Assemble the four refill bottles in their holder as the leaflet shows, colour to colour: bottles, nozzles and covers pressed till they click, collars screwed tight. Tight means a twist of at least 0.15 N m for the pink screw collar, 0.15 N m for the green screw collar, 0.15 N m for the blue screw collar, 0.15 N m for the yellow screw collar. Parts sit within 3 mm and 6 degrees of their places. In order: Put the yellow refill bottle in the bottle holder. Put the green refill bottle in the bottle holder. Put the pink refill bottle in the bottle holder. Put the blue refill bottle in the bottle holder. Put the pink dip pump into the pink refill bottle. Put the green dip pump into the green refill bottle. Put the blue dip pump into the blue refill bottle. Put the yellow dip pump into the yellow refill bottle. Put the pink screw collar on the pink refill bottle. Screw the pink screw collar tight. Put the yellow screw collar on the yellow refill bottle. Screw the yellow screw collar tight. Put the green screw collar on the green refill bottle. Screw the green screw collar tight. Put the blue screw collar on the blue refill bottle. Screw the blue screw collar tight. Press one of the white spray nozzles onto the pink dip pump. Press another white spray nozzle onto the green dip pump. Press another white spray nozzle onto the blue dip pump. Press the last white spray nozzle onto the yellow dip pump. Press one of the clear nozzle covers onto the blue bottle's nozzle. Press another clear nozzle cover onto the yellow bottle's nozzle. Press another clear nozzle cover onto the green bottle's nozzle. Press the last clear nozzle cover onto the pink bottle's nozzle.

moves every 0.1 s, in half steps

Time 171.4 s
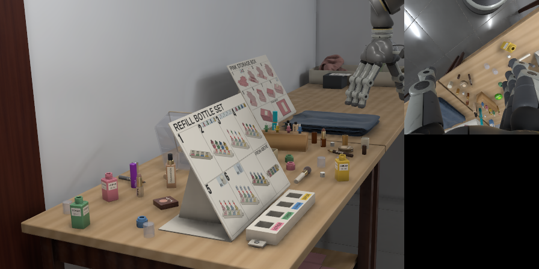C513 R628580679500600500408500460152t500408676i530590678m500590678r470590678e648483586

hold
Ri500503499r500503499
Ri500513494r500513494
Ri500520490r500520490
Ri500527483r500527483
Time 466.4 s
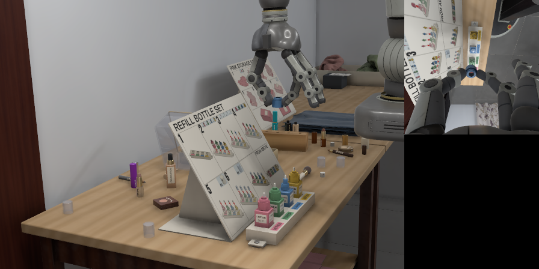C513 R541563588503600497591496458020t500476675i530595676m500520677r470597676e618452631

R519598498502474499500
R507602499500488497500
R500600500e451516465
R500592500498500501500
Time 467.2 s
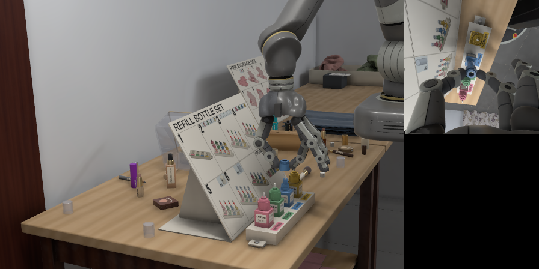C513 R544601587504600498595496470020t500476675i530595676m500520677r470597676e599458619

Rt500516495m500476490r500499500
Rt500510497i500498501m500484494r500498500
Rt500507498m500488496
Ri500499500r500498501
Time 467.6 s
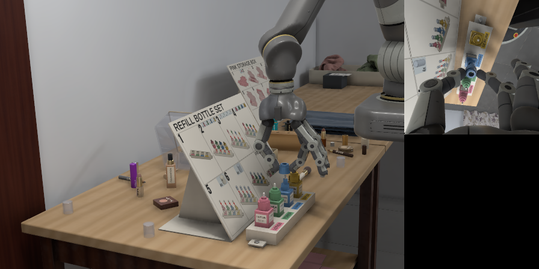C513 R544602587504600498595496470021t500476676i530594677m500520678r470595676e599458619

hold
Rt500510496i500501500m500485494
R502502499502500499500t500511496m500484494
R502508499
R502514499r500501499
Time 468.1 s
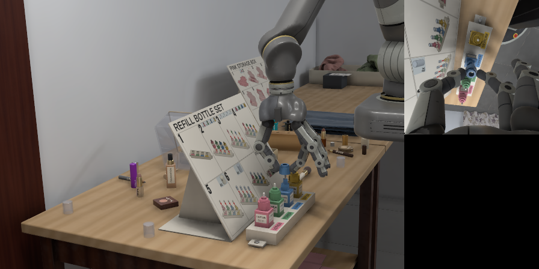C513 R544603587504600499595496470021t500476675i530595676m500520678r470594677e598459618

R500518500
R500522500
R500520500
R500514500
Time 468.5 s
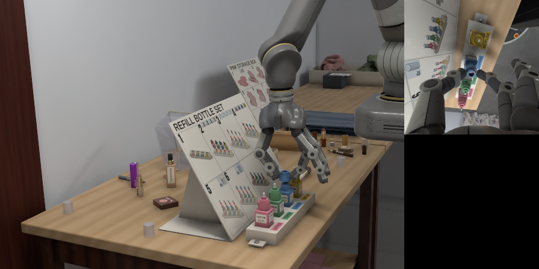C513 R544607587504600499595496470021t500476675i530594677m500520678r470595676e595461617

R500510500500504500500
R500508500500512500500
R500506500500520500500
R501504502500530500500t500512496m500482493
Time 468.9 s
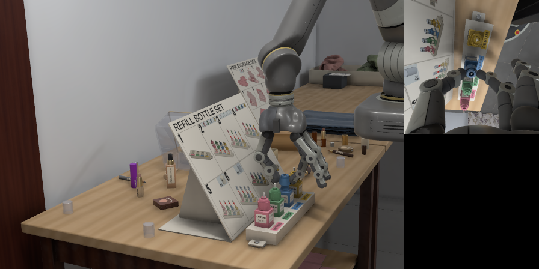C513 R544609587504600499592495461021t500476675i530594677m500520678r470595676e594461616

R500502503498538501500t500514495m500478491e507500489
R500502500498542501500t500517494m500474489
R499502498500546500500t500519493m500471487
R497502500500550500500t500521491m500468484
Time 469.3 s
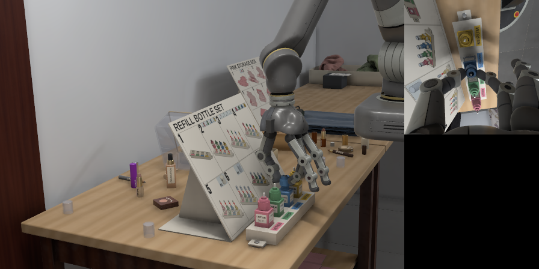C513 R544610587503600497575496434020t500476675i530594677m500519678r470595676e595461613

R498502501500552500500t500523490m500465482
R500500503500552500500
R498500504500552500500
R500502503499552498500
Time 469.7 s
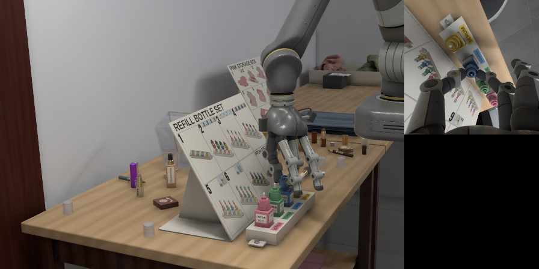C513 R543610587502600496542495409019t500477675i530594677m500519677r470595676e596461612

R501502502500552500500
R501502502500554500500e513502481
R501500502500552500500
R501500502500546500500
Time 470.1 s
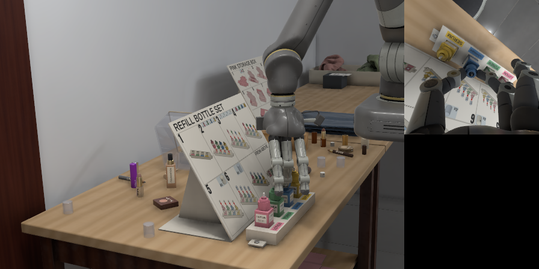C513 R543611588500600495502495400019t500477675i530594677m500519677r470595676e598462609

R501498502503534500500
R502494499509516498500
R502492499509502498500
hold
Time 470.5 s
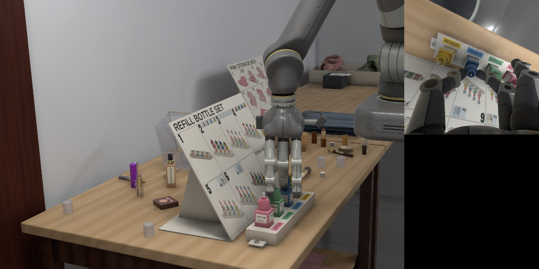C513 R543610588500600499486499401019t500477675i530594677m500519677r470595676e600462606

hold
Rt500517494m500473488
R502496499t500506498m500490497
Rt500499500m500501500
Rt500498500m500502500
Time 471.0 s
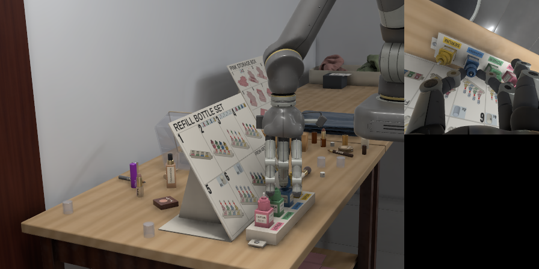C513 R543610588500600499486499401022t500475676i530594677m500521678r470595676e600462606

Rt500497499m500503499
R500500500t500497499m500503499
Rt500493500i500515492m500507500r500514493
R501494502500490500500t500495501i500517491r500517491
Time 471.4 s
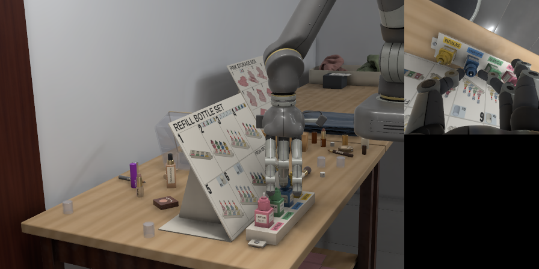C513 R543610588500600500487500401031t500471675i530598675m500525677r470598675e600462606

R504480502500466500500t500497501i500517490r500517490
R507476502500440500500i500515489r500516489
R504486502500414500500i500513490r500513490
R500496500500398500500i500510492r500509493e491496518
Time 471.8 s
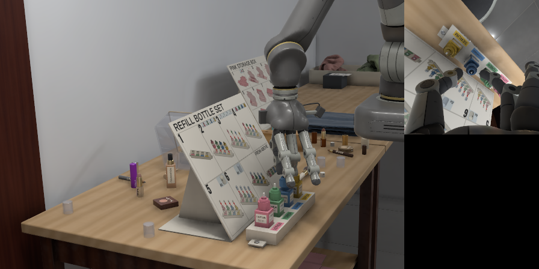C513 R544606588500600500531500405038t500468676i530619662m500529678r470620661e601460611

R497500500500394500500r500505496
R500504500500394500500
R501512502500394500500i500501499
R500518500500402500500t500505500m500496500
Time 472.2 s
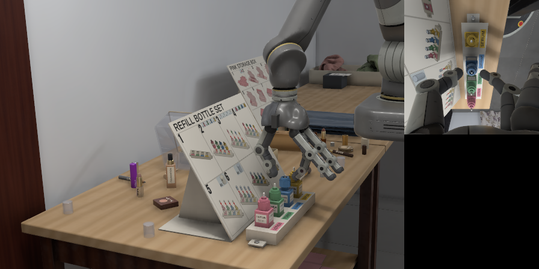C513 R544607588500600500591500459038t500468676i530624658m500529678r470625657e597460615

R500520500498430501500
R500516500498458501500t500505500m500496500e490506498
R501508502500482500500t500505500m500496500e498504494
Rt500505500m500496500
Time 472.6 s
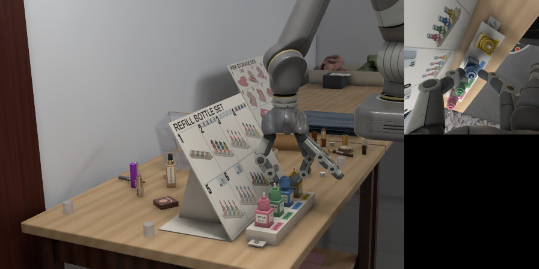C513 R544611588500600500600500496028t500474676i530624657m500524678r470625657e595461615

Rt500505500m500496500
R500498500500500500500t500499500m500499500
Rt500507497i500497502m500489496r500498501
R500500500500506500500t500514494i500493506m500479491r500495505
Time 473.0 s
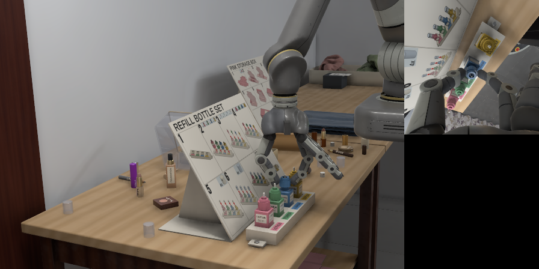C513 R544611588500600500600500495023t500476676i530622659m500522678r470623659e595461615

R500500500500526500500t500520492i500493506m500472488r500493506
R500500500500550500500i500492506r500492506
R500498500500580500500i500492506r500492506
R500498500500602500500i500492506r500492506
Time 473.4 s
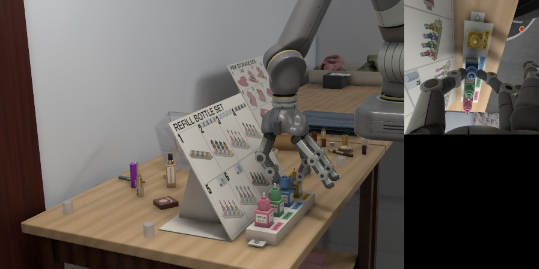C513 R544611588500600500586500449021t500477675i530613666m500521677r470614666e596461613

R500500500500608500500i500492505r500492505e517502470
R500498500500610500500i500492505r500492505
R500498500500608500500i500492505r500492505
R500500500500600500500t500512496i500495503m500481493r500496503
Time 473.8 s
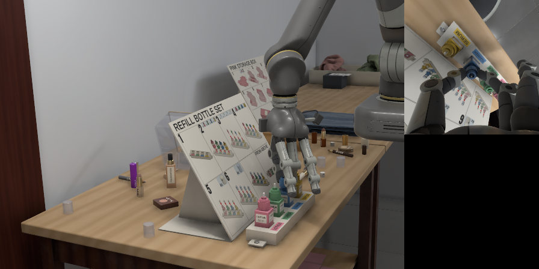C513 R544611588500600499519499402021t500477675i530604672m500521677r470604672e599462608

R500498500500568500500t500504499i500501499m500494498r500501499
R500498500500532500500t500499500i500505497m500501500r500504497
R500500500500512500500t500498500m500502500
R500500500t500497500m500503500r500503498
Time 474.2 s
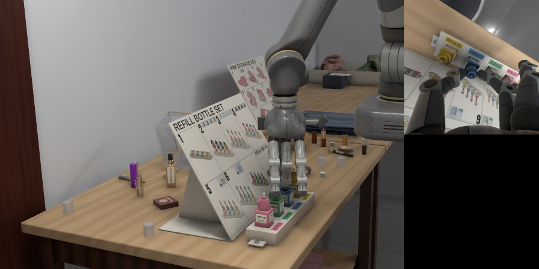C513 R544611588500600499495499400026t500475676i530607670m500523678r470607670e600462606

Rt500496500i500502499m500504500r500503499
Rt500494500i500509494m500505500r500509494
Ri500512491r500511492
R501490502500486500500t500497500i500511491r500510492
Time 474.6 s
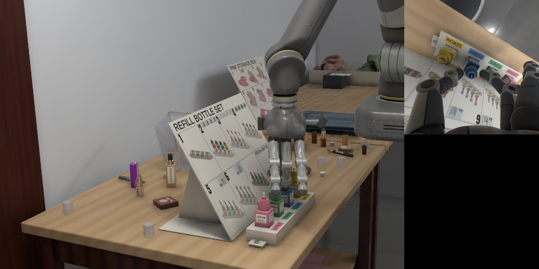C513 R544611588500600499497499400036t500469676i530617664m500528678r470617664e600462606

R501474502500464500500i500509493r500508493e514488514
R501472502500440500500i500506495m500501500r500506495
R500486500500414500500
R498498501503398500500
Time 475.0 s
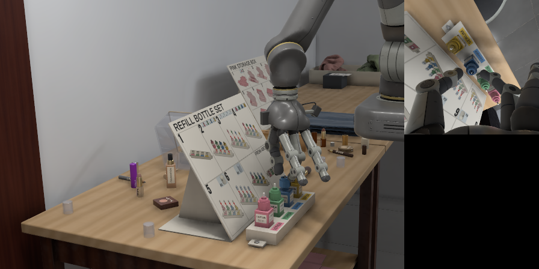C513 R544606588500600500549500413037t500469676i530624658m500529678r470625657e601460610

R497500500501394502500i500501499
R502504499500394500500e487502516
R501516502500396500500
R500522500500412500500t500505500m500496500
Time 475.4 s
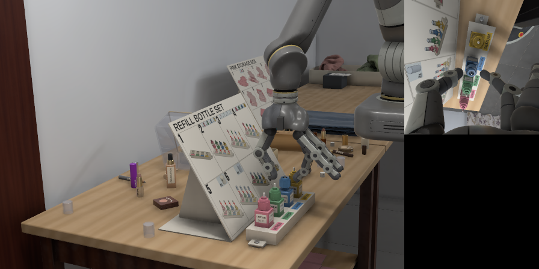C513 R544609588500600500597500475037t500469676i530624657m500529678r470625657e598460614

R500518500500442500500
R500512500500470500500t500505500m500496500
Rt500505500m500496500
Rt500505500m500496500
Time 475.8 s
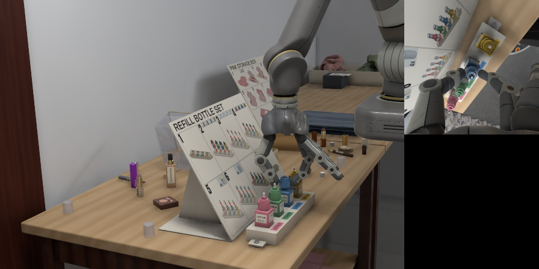C513 R544611588500600500600500496026t500475676i530625657m500524678r470625657e595461615

Rt500505500m500496500
Rt500502499m500496499
R500500500500512500500t500509497i500495504m500486495r500497502
R500500500500534500500t500516494i500493506m500475490r500493506
R500500500500562500500t500518493i500492506m500473488r500493506e510500481
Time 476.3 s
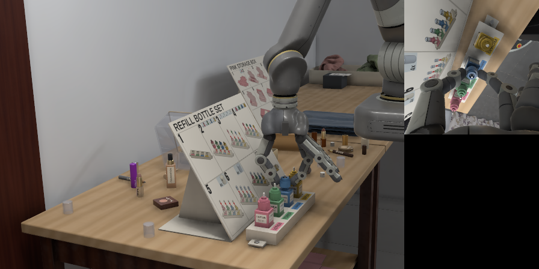C513 R544611588500600500599500483022t500477676i530621660m500522677r470621660e595461614

R500498500500590500500t500519492i500492506m500472488r500492506
R500498500500606500500i500492506r500492506
R500500500500610500500i500492505r500492506
R500498500500610500500t500518493i500492505r500492505e517502470
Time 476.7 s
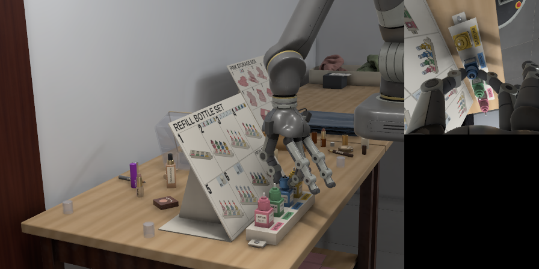C513 R544611588500600500559500419021t500478675i530611667m500522677r470612667e598462609

R500498500500610500500i500492505r500493505
R500500500500588500500t500509497i500498501m500485495r500499501
R500498500500550500500t500500499i500504497m500499500r500505497
R500498500500522500500t500499500m500501500
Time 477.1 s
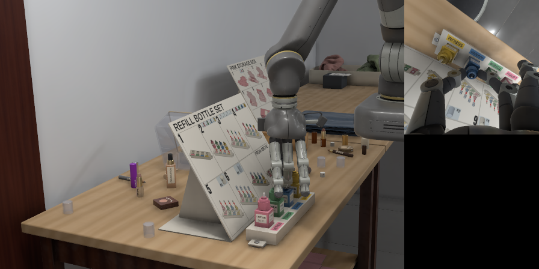C513 R544611588500600500498500400022t500477675i530606670m500522678r470609670e600462604

Rt500498500m500502500
Rt500497500i500502499m500503500
Rt500494500i500505497m500506500r500504497
Rt500494500i500508495r500505496
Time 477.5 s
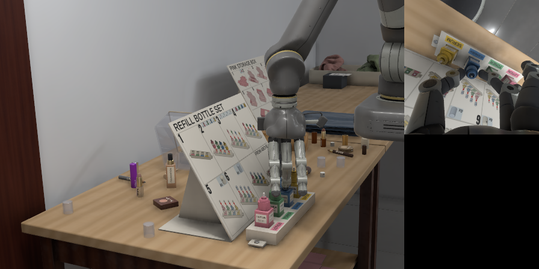C513 R544611588500600500495500400030t500473676i530612667m500526678r470612667e600462604

Ri500509494m500503500r500505496
R500486500500482500500i500509493r500505496
R500470500500460500500i500506495r500505496
R501474502500434500500i500504496r500505496e512488524
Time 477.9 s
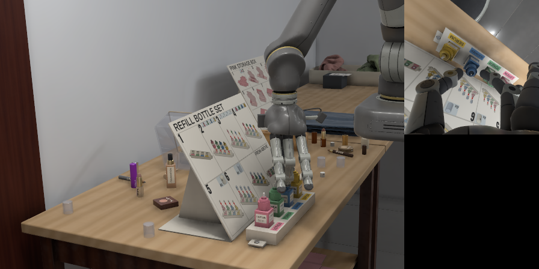C513 R544608588500600500511500401037t500469676i530622659m500529678r470615665e602461607

R501490502500412500500r500505496e500494518
R500500500500402500500r500505496e490498519
R498502501500402500500r500505496
R500508500500402500500i500501500r500505495
